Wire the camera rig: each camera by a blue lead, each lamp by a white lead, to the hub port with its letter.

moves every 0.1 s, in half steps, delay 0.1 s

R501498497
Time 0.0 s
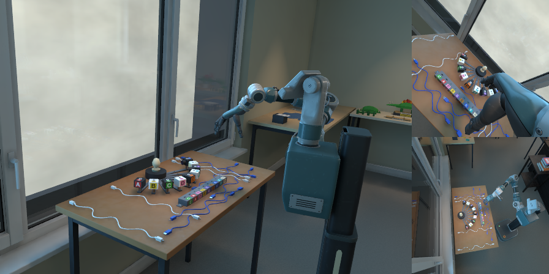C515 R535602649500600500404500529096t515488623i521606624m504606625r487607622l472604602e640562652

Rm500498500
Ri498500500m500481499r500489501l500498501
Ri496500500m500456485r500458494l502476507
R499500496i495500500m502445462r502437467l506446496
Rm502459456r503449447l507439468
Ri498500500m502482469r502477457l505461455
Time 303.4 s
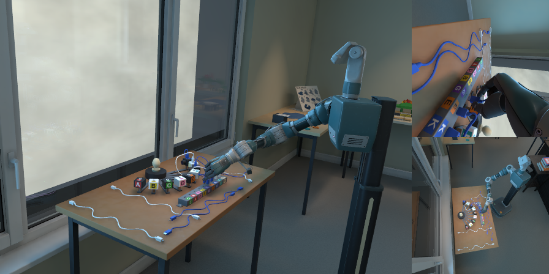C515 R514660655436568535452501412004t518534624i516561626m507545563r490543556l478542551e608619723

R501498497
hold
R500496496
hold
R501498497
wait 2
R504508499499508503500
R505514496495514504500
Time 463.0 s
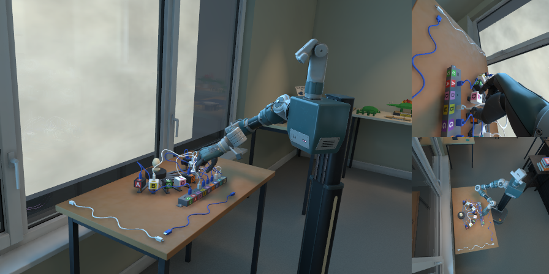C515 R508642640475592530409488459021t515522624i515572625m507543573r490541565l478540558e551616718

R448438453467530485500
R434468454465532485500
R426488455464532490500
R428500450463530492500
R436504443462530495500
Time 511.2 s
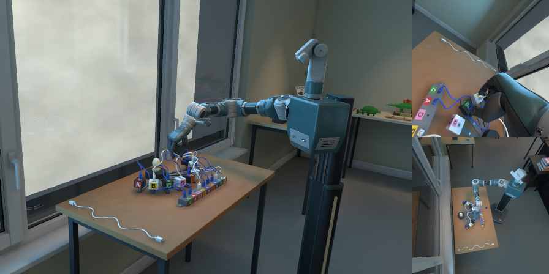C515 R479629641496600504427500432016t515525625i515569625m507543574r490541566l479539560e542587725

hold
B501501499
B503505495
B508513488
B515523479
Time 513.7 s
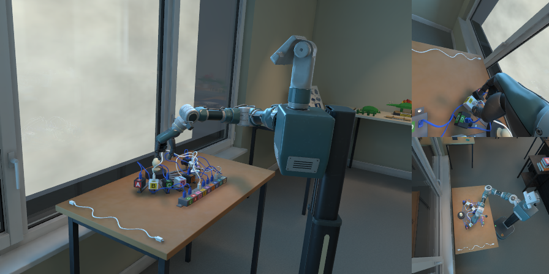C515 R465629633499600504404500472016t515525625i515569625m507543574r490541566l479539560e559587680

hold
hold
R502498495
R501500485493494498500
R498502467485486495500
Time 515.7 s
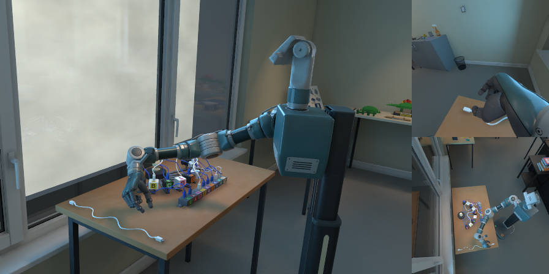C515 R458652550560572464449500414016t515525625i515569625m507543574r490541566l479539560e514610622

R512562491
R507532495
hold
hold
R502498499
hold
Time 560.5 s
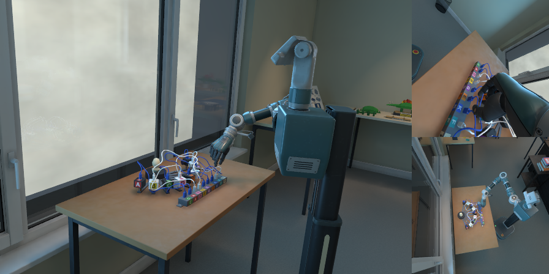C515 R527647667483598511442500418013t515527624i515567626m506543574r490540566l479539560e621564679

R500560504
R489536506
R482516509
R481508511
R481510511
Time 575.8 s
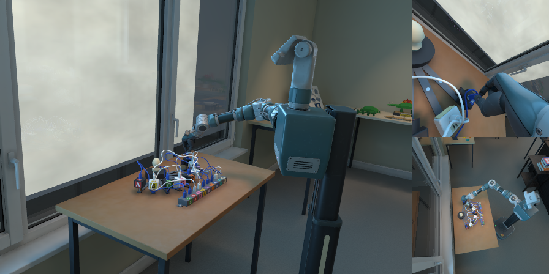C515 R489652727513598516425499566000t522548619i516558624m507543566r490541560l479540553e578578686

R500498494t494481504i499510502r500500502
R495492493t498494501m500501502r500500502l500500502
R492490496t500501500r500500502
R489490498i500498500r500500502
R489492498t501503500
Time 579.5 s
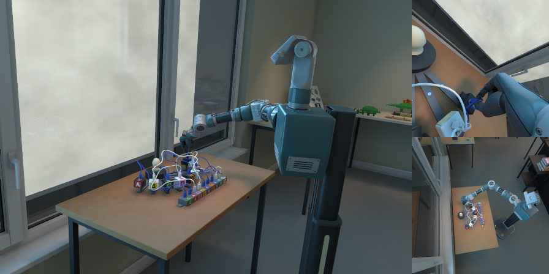C515 R486652726512598516425499566000t514538624i516555626m506544566r490542558l478541553e576579685

R502518495t502503500r500499503
R503518497i501496499m500500503l500500502
R504518499t501503500r500500502
R506518500t501503499i500497499m500500502l500500501
R508518499l500499501
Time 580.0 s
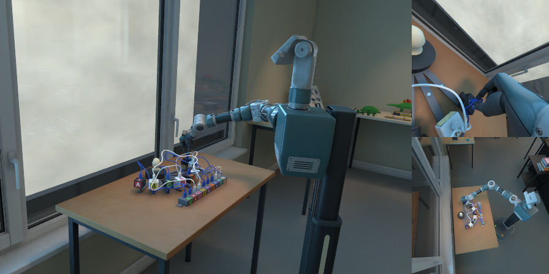C515 R486652727513598516425499566000t514536625i517554626m506544571r490541562l478540556e575579685

R509516496r500500501
Rm500500501
Rl501500501
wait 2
R505510496t501500500i500500501r500499501
R501502497t501489501i499512502m500500501l500500501
R501500497t501477500i499525500m500500502r500500502
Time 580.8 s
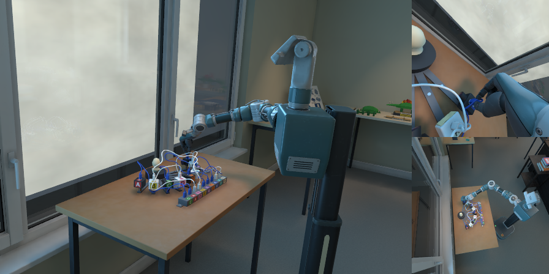C515 R486652727513598516425499566000t514536625i516554626m506544572r490540564l479539558e576579685

Rt501475500i499528499r500500502l500500501
R503494497t500483499l500500501
R502488495
R502468493
R502446493
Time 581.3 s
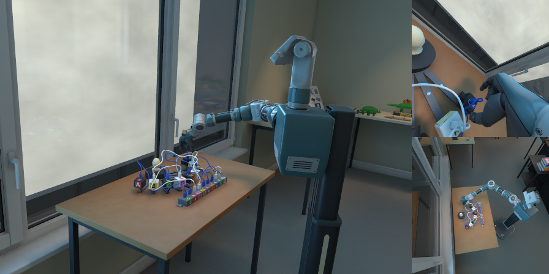C515 R486652727514598515425500566039t515510625i515584626m506544574r490540566l478539560e576579685

R506420493
R514400486500496500500
R535390474500488500500
R558394461500482500500
R584420445500478500500
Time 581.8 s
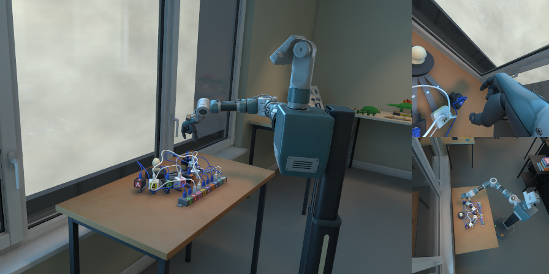C515 R490628723513598517421500562040t515509624i515584626m506544574r490540566l478539560e584573686

R600450431501476497500e615460487
R607472421503474497500e623466475
R608484417503474497500e622468465
R610492416503474497500e617462454
R610498416503472497500e613464443
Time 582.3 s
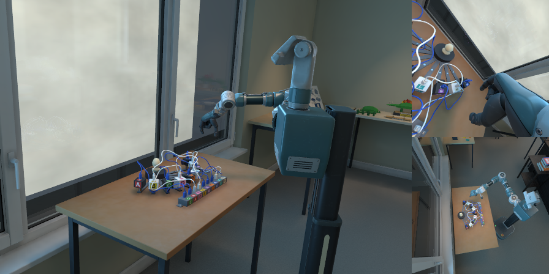C515 R517618705510597522410499543040t515509624i515584626m506544574r490540566l478539560e614563682

R599504422501474497500e607472439
R586508432501478497500
R565508446501484497500
R547508461501488497500
R524504478
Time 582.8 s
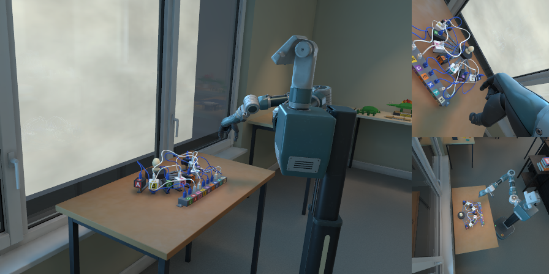C515 R539618688506596527403500524040t515509624i515584626m506544574r490540566l478539560e639555667

R507502491
hold
hold
hold
hold
hold
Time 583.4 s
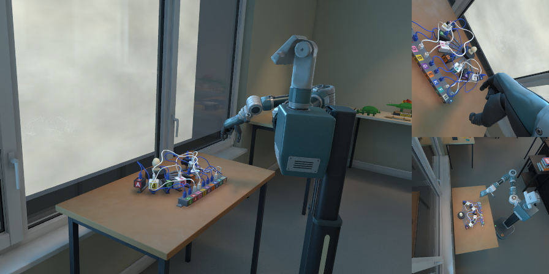C515 R541619687506596527403500523040t515509624i515584626m506544574r490540566l478539560e642554664

R497500499
hold
hold
hold
hold
hold
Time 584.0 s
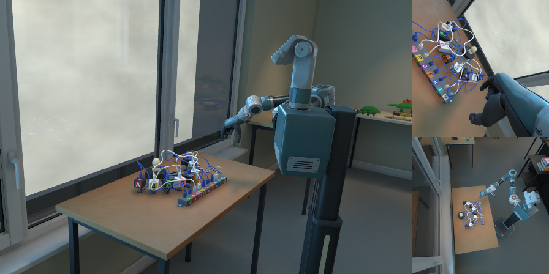C515 R541619687507596527403500523040t515509624i515584626m506544574r490540566l478539560e642554664

hold
hold
hold
hold
hold
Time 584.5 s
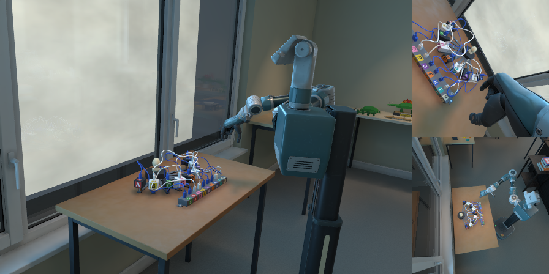C515 R541619687507596527403500523040t515509624i515584626m506544574r490540566l478539560e642554664

done
